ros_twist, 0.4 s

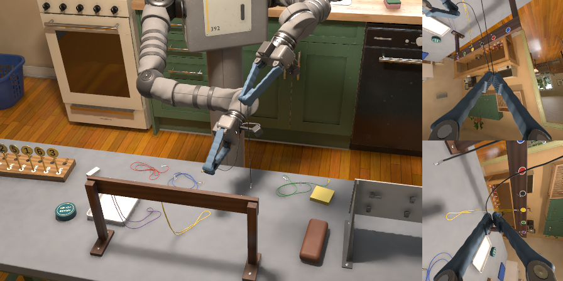R 744 -198 988, 71 -59 -39, 30 -24 92, 1. L 803 -99 1247, 48 -68 -55, 87 40 27, 0. Camera 1907 -356 1965, -79 12 -60, 18 98 -5

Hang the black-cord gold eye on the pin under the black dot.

right_twist: {linear: {x: 0.031, y: -0.089, z: 0.049}, angular: {x: -1.55, y: 0.70, z: 0.57}}
right_gripper: {position: 0.000}
left_twist: {linear: {x: 0.012, y: -0.005, z: -0.033}, angular: {x: -0.70, y: 0.86, z: 0.78}}
left_gripper: {position: 0.000}
